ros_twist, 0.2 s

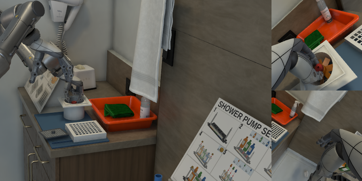R 553 -293 362, 0 0 -100, 100 0 0, 104, tips 9 -10 133, 25 112 135, 7 113 135, -11 113 131. L 753 195 86, 0 0 -100, -100 3 0, 11, tips 15 -31 134, 17 -70 135, 7 -47 76, -11 -43 68. Base. Camera 293 -1726 818, 35 88 -32, 93 -35 6

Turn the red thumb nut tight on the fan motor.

right_twist: {linear: {x: 0.000, y: 0.000, z: 0.000}, angular: {x: 0.00, y: 0.00, z: 0.00}}
right_gripper: {position: 0.104}
right_thumb: {thumb_x: 0.000, thumb_y: 0.000, thumb_z: 0.000}
right_index: {index_x: 0.000, index_y: 0.000, index_z: 0.000}
right_middle: {middle_x: 0.000, middle_y: 0.000, middle_z: 0.000}
right_ring: {ring_x: 0.000, ring_y: 0.000, ring_z: 0.000}
left_twist: {linear: {x: 0.003, y: 0.000, z: -0.001}, angular: {x: 0.02, y: 0.01, z: 1.92}}
left_gripper: {position: 0.014}
left_thumb: {thumb_x: -0.005, thumb_y: 0.013, thumb_z: 0.000}
left_index: {index_x: 0.001, index_y: -0.014, index_z: -0.002}
left_middle: {middle_x: 0.000, middle_y: 0.000, middle_z: 0.000}
left_ring: {ring_x: 0.000, ring_y: 0.000, ring_z: 0.000}
cmd_vel: {linear: {x: 0.000, y: 0.000}, angular: {z: 0.00}}
